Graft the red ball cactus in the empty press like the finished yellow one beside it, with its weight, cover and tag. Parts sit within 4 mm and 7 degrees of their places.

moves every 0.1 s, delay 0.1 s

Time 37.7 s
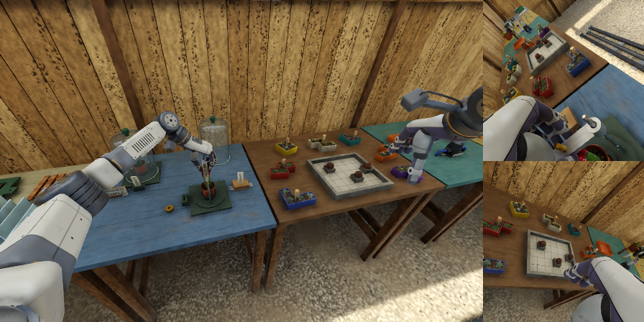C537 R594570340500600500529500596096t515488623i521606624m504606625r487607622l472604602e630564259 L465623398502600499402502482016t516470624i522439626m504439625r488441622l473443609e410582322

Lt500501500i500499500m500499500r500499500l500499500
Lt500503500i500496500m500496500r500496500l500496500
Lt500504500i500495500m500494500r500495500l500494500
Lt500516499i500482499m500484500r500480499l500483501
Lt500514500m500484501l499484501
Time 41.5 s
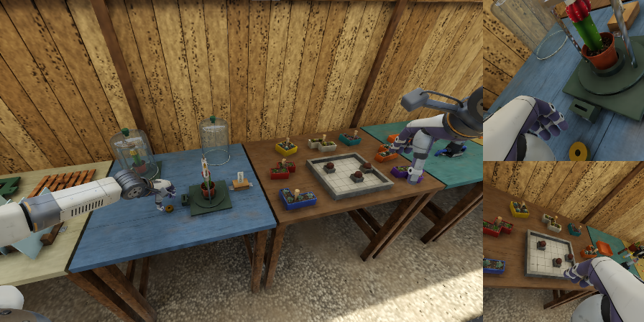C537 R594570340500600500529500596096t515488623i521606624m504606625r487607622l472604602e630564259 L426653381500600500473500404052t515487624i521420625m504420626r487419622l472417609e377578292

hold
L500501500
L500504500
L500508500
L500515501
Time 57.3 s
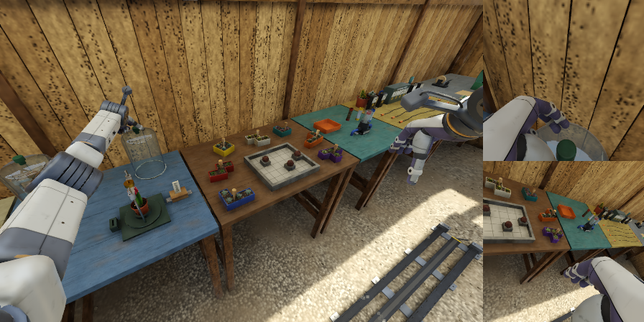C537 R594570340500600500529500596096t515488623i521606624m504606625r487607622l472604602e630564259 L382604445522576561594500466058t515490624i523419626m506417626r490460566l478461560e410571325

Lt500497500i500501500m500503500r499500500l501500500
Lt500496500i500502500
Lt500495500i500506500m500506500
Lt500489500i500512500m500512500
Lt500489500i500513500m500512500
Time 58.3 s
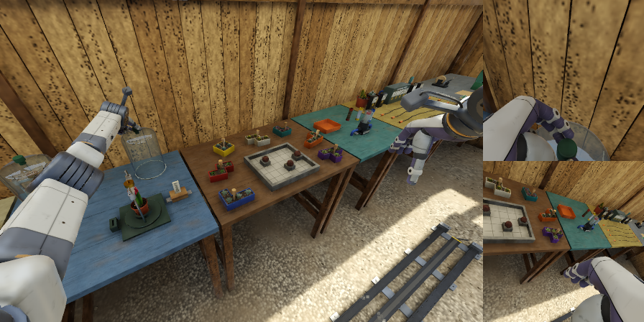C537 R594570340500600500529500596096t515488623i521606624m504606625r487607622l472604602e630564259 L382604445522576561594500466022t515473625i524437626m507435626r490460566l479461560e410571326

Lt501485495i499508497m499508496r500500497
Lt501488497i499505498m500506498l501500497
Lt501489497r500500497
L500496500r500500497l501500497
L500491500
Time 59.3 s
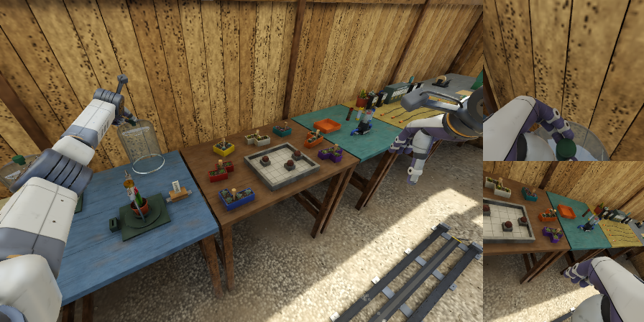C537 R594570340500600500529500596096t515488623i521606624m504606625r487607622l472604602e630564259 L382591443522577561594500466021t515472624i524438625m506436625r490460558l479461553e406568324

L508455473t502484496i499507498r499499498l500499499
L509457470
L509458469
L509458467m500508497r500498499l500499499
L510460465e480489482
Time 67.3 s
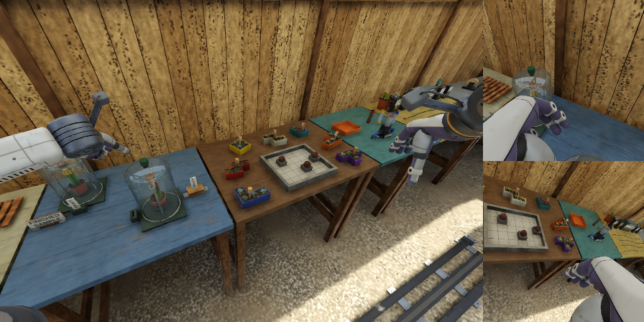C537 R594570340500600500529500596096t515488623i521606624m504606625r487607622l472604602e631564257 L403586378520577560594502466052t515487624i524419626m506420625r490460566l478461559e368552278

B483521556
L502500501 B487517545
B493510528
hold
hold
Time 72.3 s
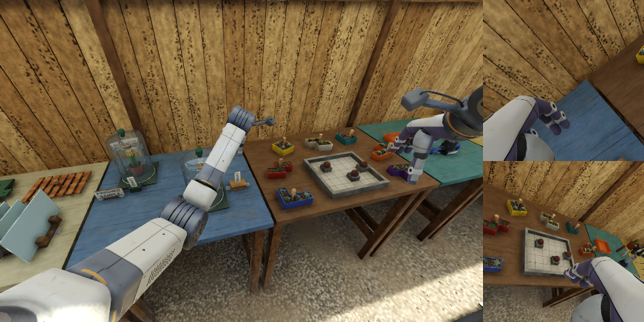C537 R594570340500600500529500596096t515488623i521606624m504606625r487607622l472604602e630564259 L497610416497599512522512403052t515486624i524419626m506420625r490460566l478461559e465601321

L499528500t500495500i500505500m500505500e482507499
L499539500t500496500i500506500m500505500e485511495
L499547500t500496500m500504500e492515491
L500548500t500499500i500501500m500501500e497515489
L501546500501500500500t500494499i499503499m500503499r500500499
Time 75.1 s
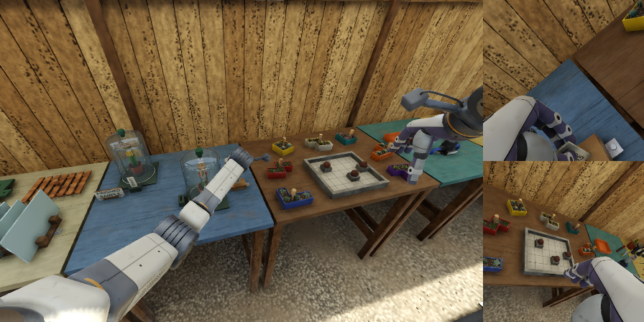C537 R594570340500600500529500596096t515488623i521606624m504606625r487607622l472604602e630564259 L496646415497599512522513403002t515464624i524446626m506448625r490460566l478461559e459611315

Lt501496499i499502499m500502499r500500499
Lt501491497i498503498m500504497r500500497l501500498
Lt501487495i498505497m500506496
L500497500r500500497l501500497
L500490500i499506498m499507497r500500497
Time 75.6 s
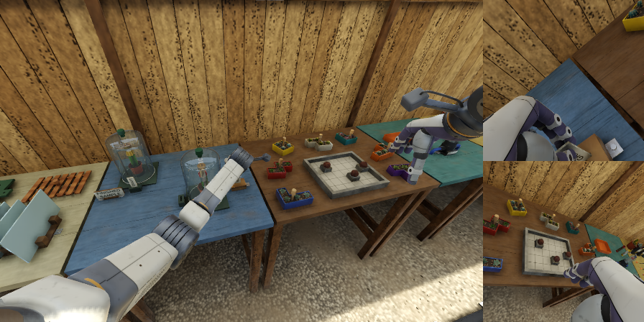C537 R594570340500600500529500596096t515488623i521606624m504606625r487607622l472604602e630564259 L496646415497599512522513403000t515462624i523448625m507449625r490460564l479461558e459611315

L500482500r500500497l500500498
L499476500500502500500r500500497l500500498
L495468502501505499500e489494507
L488460506501509499500r500499497l500499498e476488512
L478456510501511500500e470483515
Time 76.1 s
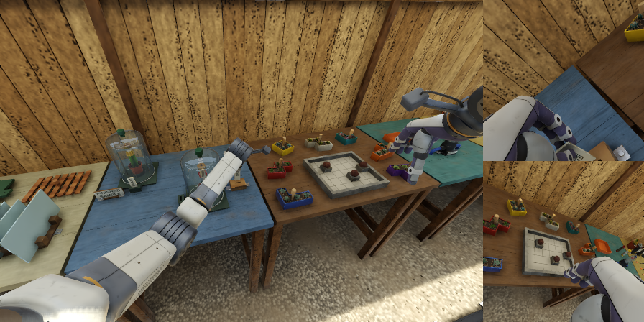C537 R594570340500600500529500596096t515488623i521606624m504606625r487607622l472604602e630564259 L495633416499599513517513402000t515463624i523448625m506450625r490460560l479460554e453608318

L470457513501512499500m500506497r500499498l500499498
L464461515501513499500
L460466515501513499500r499499498l500499498
L455470514502513499500
L451476510502514499500
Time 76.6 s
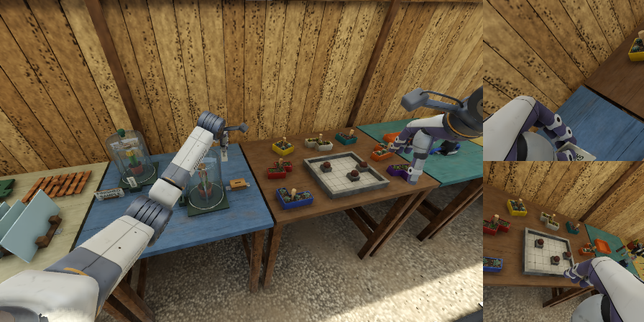C537 R594570340500600500529500596096t515488623i521606624m504606625r487607622l472604602e630564259 L477612424503599515494516401000t515463624i523448625m507450625r490459557l478459551e438599324

L449483503502516498500t501488496r500498499
L449491495502518498500
L452501486502518499500
L457508480502519499500
L464515476502519499500
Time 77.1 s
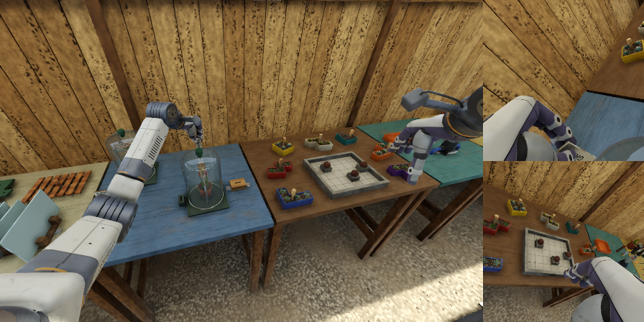C537 R594570340500600500529500596096t515488623i521606624m504606625r487607622l472604602e630564259 L453606422510598517467519408000t515463624i523448625m507450625r490457556l478458551e421598320

L469518474502519498500
L475519473502519498500
L479520474502519499500
L483520476502519499500
L487521477502519499500
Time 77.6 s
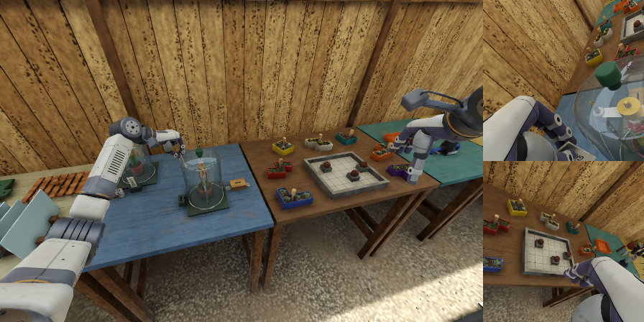C537 R594570340500600500529500596096t515488623i521606624m504606625r487607622l472604602e630564259 L437615409518597517438524426000t515463624i523448625m507450625r490457555l478458551e407603309

L490522479502519499500
L493524480502519498500
L496525481502519498500
L498526482502519499500
L499525483502519499500
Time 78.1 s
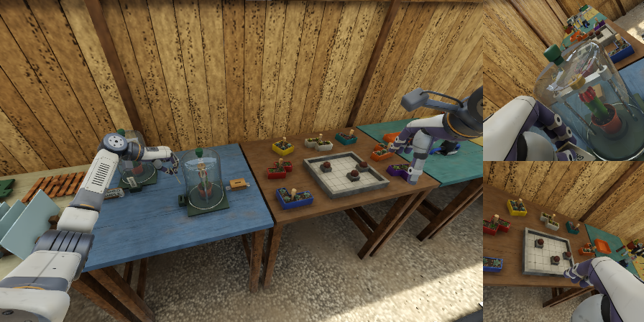C537 R594570340500600500529500596096t515488623i521606624m504606625r487607622l472604602e630564259 L433628397526596513417529453000t515463624i523448625m507450625r490457555l478458551e403606304

L499523485501517499500
L500519488501514500500
L500513493501509500500
L500507496500505500500
L500503498500502500500
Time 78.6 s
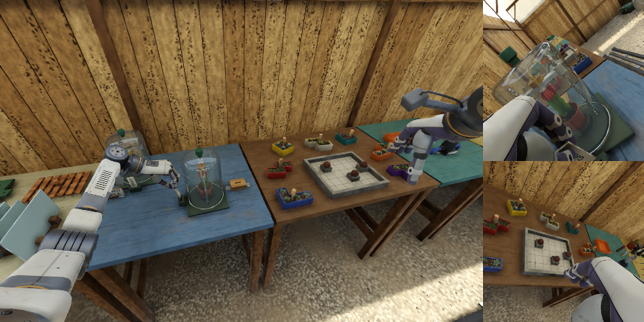C537 R594570340500600500529500596096t515488623i521606624m504606625r487607622l472604602e630564259 L432639390530595508407531479000t515463624i523448625m507450625r490457555l478458551e405606305

hold
hold
hold
L501501501500501502500
L503503502500501503500
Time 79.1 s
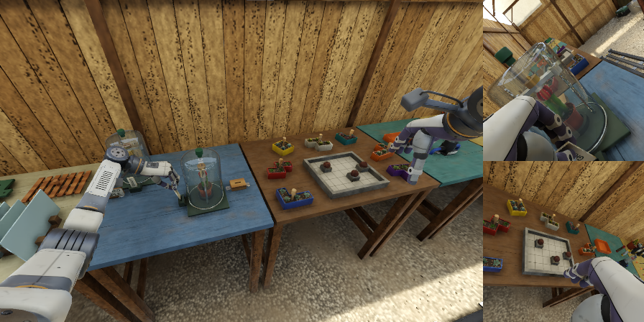C537 R594570340500600500529500596096t515488623i521606624m504606625r487607622l472604602e630564259 L433640389529595508407530481000t515463624i523448625m507450625r490457555l478458551e405606305

L503506501500500503500
L502507501
L500506500
L500504500
hold
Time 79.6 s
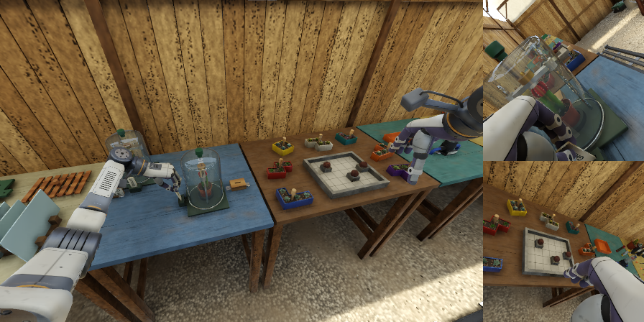C537 R594570340500600500529500596096t515488623i521606624m504606625r487607622l472604602e630564259 L433643390527596508406528481000t515463624i523448625m507450625r490457555l478458551e406606305

L500501500
Lt502488496i499504498
hold
hold
L500501500500500498500
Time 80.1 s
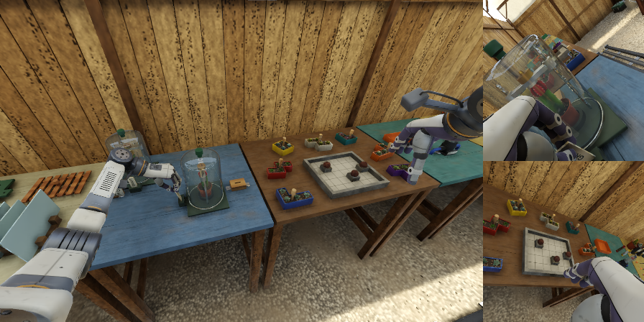C537 R594570340500600500529500596096t515488623i521606624m504606625r487607622l472604602e630564259 L433643390527596508406528481000t516462624i524448625m507450625r490457555l478458551e406606305

L501502501501501496500
L502503501501501492500
L503505501501500489500
L504507501502500488500
L504506501502500488500
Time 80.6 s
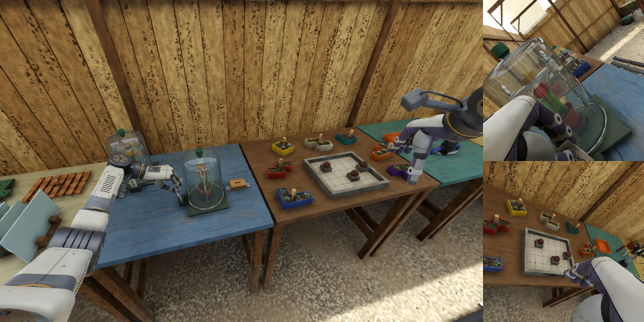C537 R594570340500600500529500596096t515488623i521606624m504606625r487607622l472604602e630564259 L435645390542590510411543483000t516462624i524448625m507450625r490457555l478458551e409607307

L503506501501500491500m498507496
L502505501501500495500
hold
L501502500500501499500
L501501500
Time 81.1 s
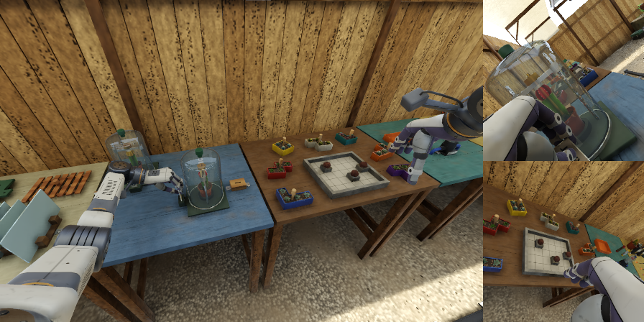C537 R594570340500600500529500596096t515488623i521606624m504606625r487607622l472604602e630564259 L436647391550586511415551484000t516462624i524447625m506449626r490457555l478458551e411607308

L501501500
Lt501492498i499505499m500506497
Lt500497499i500502499m500502499
Lt500501500i500499500m500499500
Lt500503500i500497500m500497500
Lt500505500i500495500m500495500
hold
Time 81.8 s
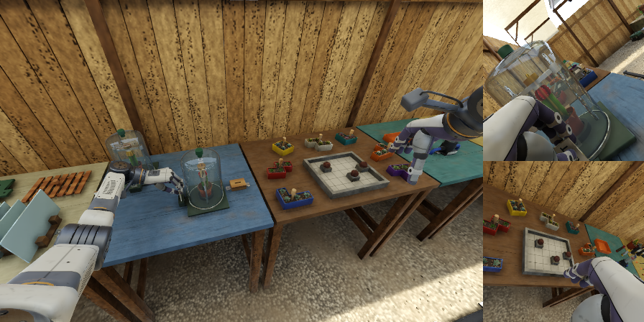C537 R594570340500600500529500596096t515488623i521606624m504606625r487607622l472604602e630564259 L436647390550586511416551484005t516465624i524444626m506446626r490457555l478458551e411607309

Lt500502500i500496500m499494500r500501501l500501501
Lt500499501m500495500r500501502
L500499500t500499501r500502506l501502505
L500495500r500501504l501501504
L499490500
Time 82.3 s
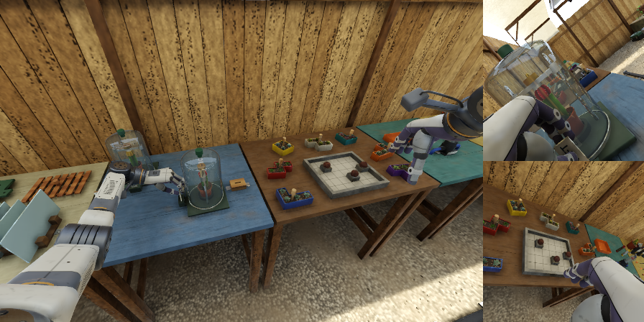C537 R594570340500600500529500596096t515488623i521606624m504606625r487607622l472604602e630564259 L436647391550586511416551484012t516467624i524439626m506440626r490458558l478460553e411607309

L498484499m500499500r500500502l500500502
L496480499t499501500r500500503
L494483498l500500502
L492490498r500500502
Lr500500502l500500502
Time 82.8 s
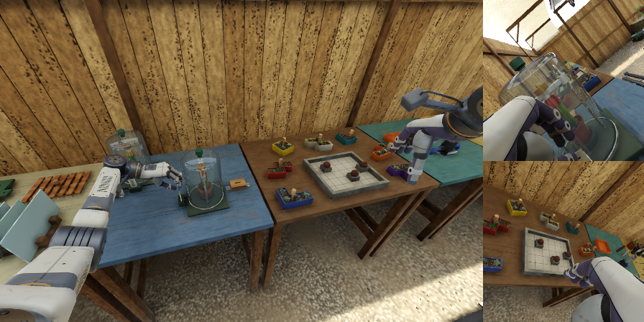C537 R594570340500600500529500596096t515488623i521606624m504606625r487607622l472604602e630564259 L435639390550586511416551484013t515467625i524439626m506439626r490459563l478460557e409606307

hold
hold
L500500500r500501501l501500501
Lt500505500i500495500m500495500
L497497496t500517500i500483500m500483500
L494494491t500522500i500477500m500478500
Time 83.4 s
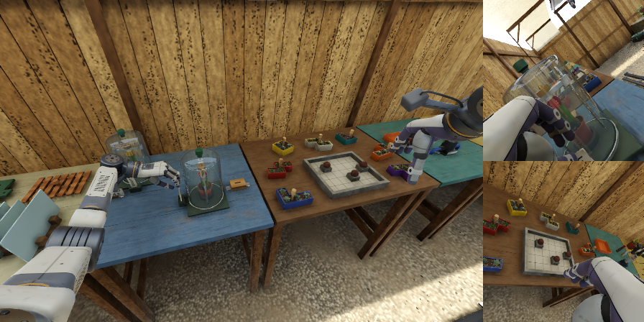C537 R594570340500600500529500596096t515488623i521606624m504606625r487607622l472604602e630564259 L433638390550586511416551484015t515468625i524438626m506438626r490460566l479461559e408606307

L488488483
L483483476
L481481472
L482482473
L486486481
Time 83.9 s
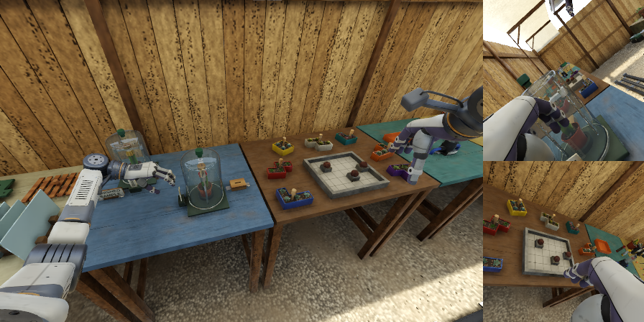C537 R594570340500600500529500596096t515488623i521606624m504606625r487607622l472604602e630564259 L426630378550586511415551484059t515490625i524416626m506416626r490460566l479461560e398610294

L491491488
L497496495
hold
hold
hold
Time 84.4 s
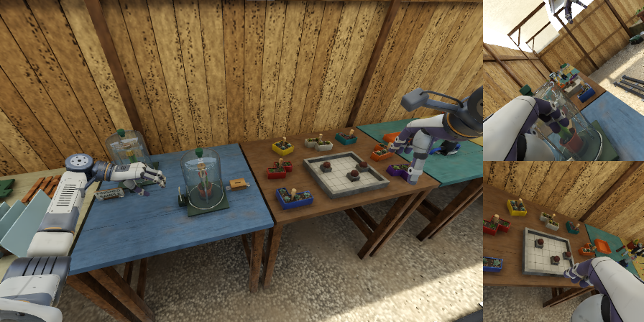C537 R594570340500600500529500596096t515488623i521606624m504606625r487607622l472604602e630564259 L422626374550586511416551484060t515490625i524416626m506416626r490460566l479461560e396610292

hold
hold
hold
hold
hold
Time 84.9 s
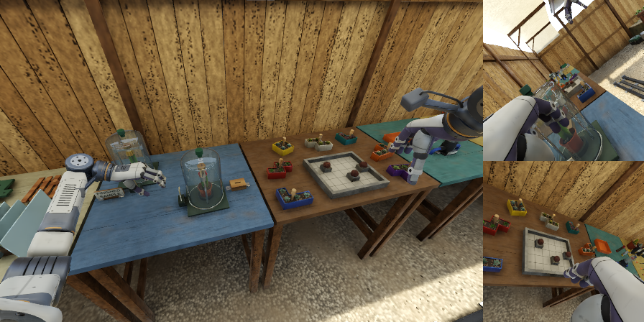C537 R594570340500600500529500596096t515488623i521606624m504606625r487607622l472604602e630564259 L422626374550586511416551484060t515490625i524416626m506416626r490460566l479461560e396610292

hold
hold
hold
hold
hold
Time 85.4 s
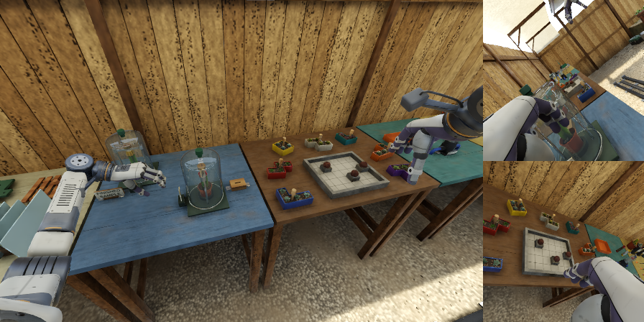C537 R594570340500600500529500596096t515488623i521606624m504606625r487607622l472604602e630564259 L422626374550586511416551484060t515490625i524416626m506416626r490460566l479461560e396610292

done
